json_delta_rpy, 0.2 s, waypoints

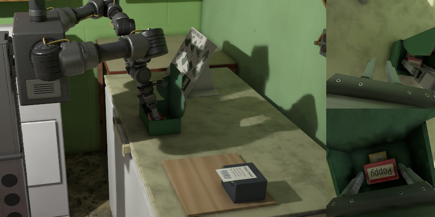R 514 13 47, 31 -2 -95, -4 -100 1, 98. L 505 193 123, 37 -14 -92, -4 -99 14, 30. Base. Camera 43 -1754 870, 25 88 -40, 96 -27 1

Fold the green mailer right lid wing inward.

{"right": {"position": {"x": 0.6, "y": -0.5, "z": 31.5}, "rotation": {"roll": 0.0, "pitch": -0.1, "yaw": 0.0}}, "left": {"position": {"x": -0.3, "y": -0.2, "z": 0.2}}}
